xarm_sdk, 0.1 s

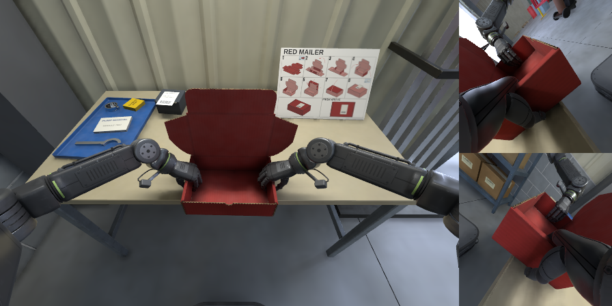R 469 -136 806, 0 8 -100, 3 100 8, 26, tips 13 21 104, 18 60 105, 3 60 105, -11 59 102, -23 62 92. L 476 124 794, 2 -6 -100, 2 100 -6, 4, tips 13 -26 104, 18 -42 104, 3 -43 104, -10 -43 102, -23 -44 92. Base. Head 0 47. Camera 131 -1 1337, 68 0 -73, 0 -100 0
right.set_servo_cartesian([468.6, -135.7, 806.0, 175.2, 0.2, 178.5])
right.set_gripper_position(271)
right.move_thumb(12.7, 21.4, 104.1)
right.move_index(17.8, 59.9, 105.1)
right.move_middle(3.4, 59.5, 104.5)
right.move_ring(-10.5, 59.3, 102.2)
right.move_little(-23.1, 61.7, 91.7)
left.set_servo_cartesian([475.6, 123.6, 794.0, -176.3, 1.4, 179.0])
left.set_gripper_position(43)
left.move_thumb(13.3, -26.0, 104.2)
left.move_index(17.8, -42.1, 104.4)
left.move_middle(3.3, -43.0, 104.4)
left.move_ring(-10.2, -43.2, 102.3)
left.move_little(-23.4, -44.5, 91.6)
base.move(0.0, 0.0, 0.0)
head.move(0.1, 47.1)

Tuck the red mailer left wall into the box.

right.set_servo_cartesian([469.4, -134.8, 805.4, 175.0, 0.1, 178.5])
right.set_gripper_position(309)
right.move_thumb(12.7, 18.4, 104.1)
right.move_index(17.8, 61.3, 105.1)
right.move_middle(3.4, 60.7, 104.5)
right.move_ring(-10.5, 60.7, 102.1)
right.move_little(-23.0, 62.7, 91.6)
left.set_servo_cartesian([474.1, 125.4, 783.2, -176.4, 0.7, 179.1])
left.set_gripper_position(0)
left.move_thumb(15.3, -49.1, 94.6)
left.move_index(16.7, -32.3, 99.3)
left.move_middle(3.7, -38.3, 102.2)
left.move_ring(-9.6, -39.5, 100.6)
left.move_little(-22.8, -43.8, 91.8)
head.move(0.0, 47.1)
